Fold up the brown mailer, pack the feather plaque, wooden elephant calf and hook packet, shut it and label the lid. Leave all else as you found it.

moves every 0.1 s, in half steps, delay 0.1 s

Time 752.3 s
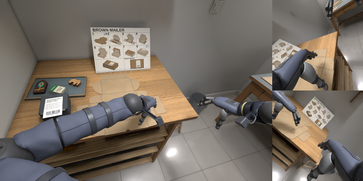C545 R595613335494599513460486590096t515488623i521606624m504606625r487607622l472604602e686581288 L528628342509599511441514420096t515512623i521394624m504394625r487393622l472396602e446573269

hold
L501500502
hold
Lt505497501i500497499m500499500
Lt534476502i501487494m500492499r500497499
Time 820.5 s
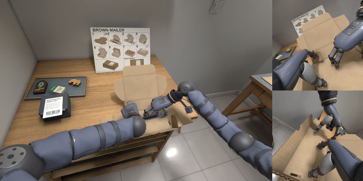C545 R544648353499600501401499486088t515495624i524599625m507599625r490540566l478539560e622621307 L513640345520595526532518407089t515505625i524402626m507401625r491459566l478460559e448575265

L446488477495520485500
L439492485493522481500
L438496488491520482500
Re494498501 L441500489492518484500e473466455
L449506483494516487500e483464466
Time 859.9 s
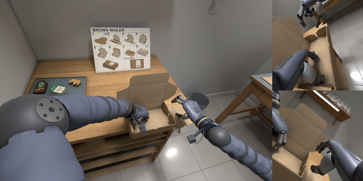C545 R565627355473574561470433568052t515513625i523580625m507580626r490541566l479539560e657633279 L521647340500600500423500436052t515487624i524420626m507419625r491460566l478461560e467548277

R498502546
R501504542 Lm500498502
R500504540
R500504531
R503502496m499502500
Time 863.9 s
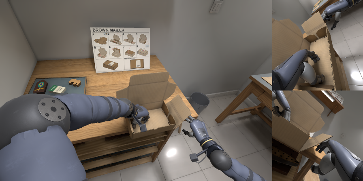C545 R579646343479576562481435574052t515513625i524580625m506581625r490541566l479539560e663638256 L522647340500600500423500436052t515487624i524419625m506421625r491460566l478461560e467548277

R478472500483478497500i500501500 Lt500499500i500505500
R495480507479466493500
R510482511473456491500 Lm500493502
R516484514471456492500i500501500e576366581
R516484514473458491500e559370569
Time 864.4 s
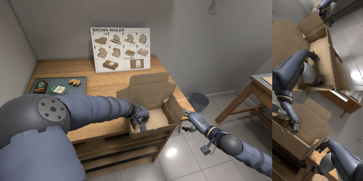C545 R576639342469587538455451575052t515513625i524580625m506581625r490541566l479539560e678615276 L522647340500600500423500436051t515487624i524420625m506420625r491460566l478461560e467548277

R514486515479460493500e537392549
R512488514484462495500e520422532 Li500505500
R509492513487464495500e511442526 Lt500501500
R507494514489462496500
R506492517495460498500 Lm500492501
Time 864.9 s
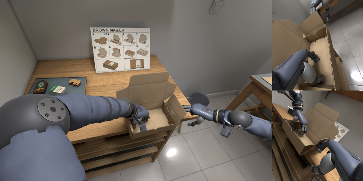C545 R579637344466593513429466562052t515513625i524581625m506581625r490541566l479539560e683597285 L521647340500600500423500436051t515486624i524420626m506420625r491460566l478461560e467548277

R504492518497458499500 Li500505499
R503494516499452498500
R503492519500444500500
R500492518504442512500
R495492518510446524500 Li499501500m500494502
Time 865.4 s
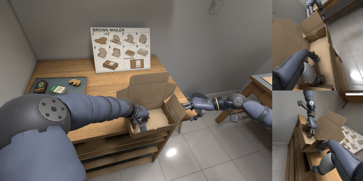C545 R581634348466594496409468527052t515513625i524581625m506581625r490541566l479539560e677597292 L521647340499600500423499436050t515486624i524423625m506419625r491460566l478461560e468548277

R492496515513450531500m501500500 Lt501501500i499500500
R492498515512452534500 Li499499501
R483496511509462531500i500499500
R470490503505476529500 Li500498501m501495502
R460488495500488522500 Lm501495503
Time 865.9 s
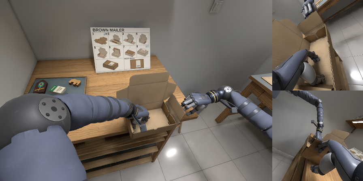C545 R578631351443581484422441480052t515513625i524581625m507579625r490541566l479539560e661610300 L521647340499600500423499436051t515487624i524423625m506418625r491460566l478461560e467548277

R451492491496496515500 Li500497500
R449498487496500511500m500502500 Lm501496502
R450506489 Li500496500
R455514491i500502500e485508505 Li500497501
R459524489501500493500i500504501
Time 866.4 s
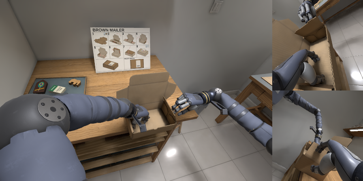C545 R566629348434573481430432479050t515513625i524578625m507580625r490541566l479539560e655614301 L521647340499600501423500436052t515487624i524421625m506419625r491460566l478461560e467548277

R464530491505500478500 Lm500496502
R471530494512500461500i500502500 Li500497500
R481522498511500463500i500499500
hold
Ri500499500 Li500497500m500497502
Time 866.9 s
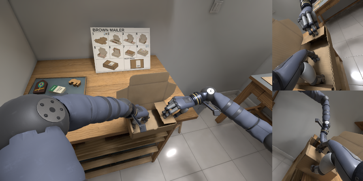C545 R558636346452587486417450475054t515512625i524581626m507581625r490541566l479539560e653610305 L521647340500600500423500436053t515487624i523420626m506418626r491460566l478461560e467548277

Rt500501500
hold
R497506504502500495500i500495500m500496501 Lm500497502
R496510502504500485500m500495500
R496514502506500477500i500495500m500501500
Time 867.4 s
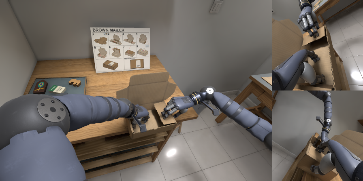C545 R558636346456589487415454475052t515513624i524579626m507580626r490541566l479539560e653610305 L521647340499600501423500436053t515487624i523419625m506419625r491460566l478461560e467548277

R496518502509500469500t500508499m500497499 Lm501498502
R496518502509500464500i500498499r500500499l500500499
R496516502509500464500t500508499i500497499m500495499r500500498l500501498e486464525
R496512502509500469500i500495500m500496500 Li501499500
R499510503506500477500t500504500i500496500m500496500 Lm500498501
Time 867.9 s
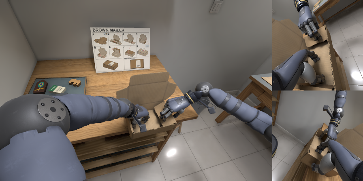C545 R559640346487599496405486472040t515520624i524574625m507576625r490541564l478540558e650601311 L521647340499600501423500436053t515487624i524419625m507419625r491460566l478461560e467548277

R502508504504500485500t500504500i500496500r500500499l501500499
R504506504t500505500i500496500m500497500
R506504504m500496500 Li500501500
R507502505i499495499 Lt499499500
R507502505497500504500t500504500i499494499m500495499
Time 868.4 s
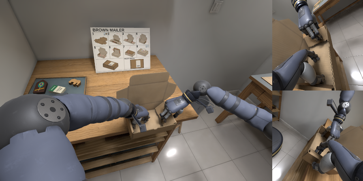C545 R560641346494600498404493471033t515524624i524572626m507573625r490541563l479540557e649599312 L521647340499600500423500436053t515487624i524418625m507419625r491460566l478461560e467548277

R510500506498500510500i499493499 Lm500499502
R512500507496500515500
R512502507494500519500t500504499i500495499m499496499 Li500502500
R512502507494502523500
R512502505493502526500
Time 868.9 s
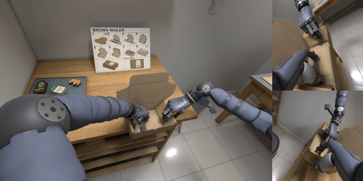C545 R561641347479598494406478472026t515529623i524570625m506570625r490541563l479540557e653603309 L521647340500600500423500436053t515487624i524419625m507419625r491460566l478461560e468548277

R510502506493500526500
R508504507492500524500t500502500i499495499m500496499
R507504505495500516500t500503499i499494499m500495499 Li500502500
R504502504497500508500t501504499i499493499r500500499l500500499
Rt501504499i500492499m500494499
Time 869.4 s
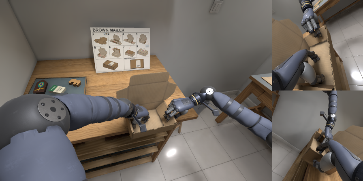C545 R562641347463592489411462474023t515531623i523569625m506569625r490541563l479540557e654608305 L521647340499600501423500436052t515487624i524419625m506419625r491460566l478461560e468548277

Rt501505499m500493498 Li500503500
Rt501507499i499492498m500493498r500501499
Rt501508498i499492498m500493498
Rt501509498i499491498m500493498l500500499 Lt501500500
Rt501510497i499491498m500492498r500500499 Lm499499502
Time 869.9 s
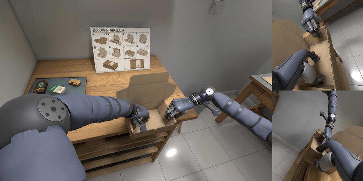C545 R562641347463592489411461474017t516534622i524565625m506566625r490541562l479540556e654608305 L522647341499600501423500436052t515487624i524420625m506420625r491460566l478461560e468548277

Rt501511497i499491498
Ri499492498
R495496503504500489500t500504499i500497499m500498499 Lm500498501
R487492500506500477500t500499500i500501500m500501500r500500501
R483494497508500471500t500498500i500503500m500503500
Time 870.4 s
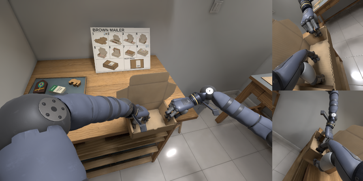C545 R562641347469594491409467473016t516533623i524564625m506564625r490541561l478540555e654607306 L522647341499600500423500436051t515487624i524421625m506420625r491460566l478461560e468548277

R483498497508500471500t500499499i500504500m500504500 Lt499500500i500501501
R488504499506500472500e484472521
R488506499506500477500e483474520
R491506500504500485500t500504499 Lm500498501
Rt500506499 Li500501500
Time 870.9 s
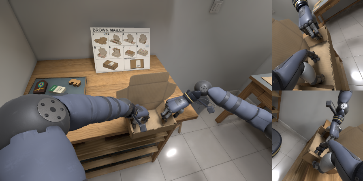C545 R560641346493600498404493472028t516526623i524569625m506569625r490541562l479540555e649599312 L522647340500600500423500436052t515487624i524420626m506420625r491460566l478461560e467548277

Ri499499500
R499504503500500500500t500508498
Rt500504500i499498500m500499500r500499504l500499504
Rt501517495i499491497m500491497r500499502l500500503
R499504503t503531489i498483495m499484494r499500499l500501500
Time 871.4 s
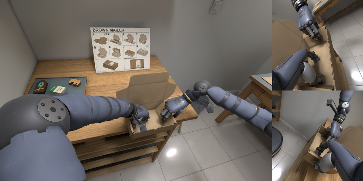C545 R560641346494600498404493472027t515526624i523568625m506568625r491540564l478539557e649599312 L522647340500600500423500436052t515487624i524420626m506420625r491460566l478461560e467549277

R502504504t504539482i498481493m499482492l501501497 Lm501497501
R501500502499500503500t504536483i499487495m499489495r500500497 Li500500499m501497501
R501500502497500508500t504535483i499486495m499487495r500500497l501501498 Li500499500
R504500503495500513500l500501498
R506500504495500516500i498485495r500501497l500500498
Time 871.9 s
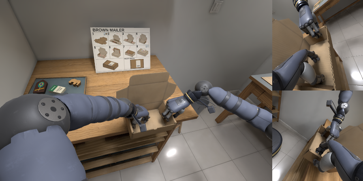C545 R561641347489599497405488472013t516534622i524561624m505562623r490541560l479541554e651600311 L521647340499600500423500436051t515486624i524420625m506420625r491460566l478461560e468548277

R506500504495500518500m500486493l500500498
R506500504495500521500
R506500504492500524500t503531484i497483493m500485492r500501498l500501498
R506500504493500526500
R504500504494500523500 Lt501501500i499499500
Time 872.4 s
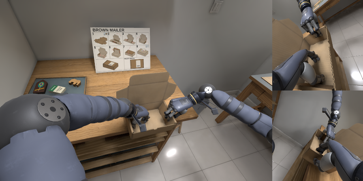C545 R562641347471595491409470473012t516536622i523563625m506563624r490542557l478541552e654604308 L521647340500600500423500436052t515486624i524420625m506420625r491460566l478461560e467548277

R504500503496500515500t503529486i498481492m500483491r499501499
R502498504
R499498503 Lm500497502
Rt502526488 Li499499501
hold
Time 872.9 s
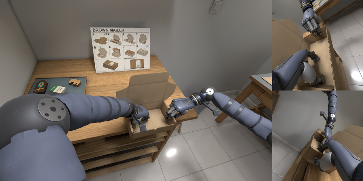C545 R563641347463592489411462474006t516539621i522559624m507560623r489543556l478542551e655607305 L521647340499600500423500436052t515487624i524420625m506420625r491460566l478461560e467548277

Rt503529486i498483494m498485493
Rt502525489i499486495m498487495
R493494499502500490500t501511496i499494498m500494498 Lt499500500
R486492498505500478500t500500499i499501499m501501499 Lm501496501
R483494497508500471500t500499499i499503499m501503499
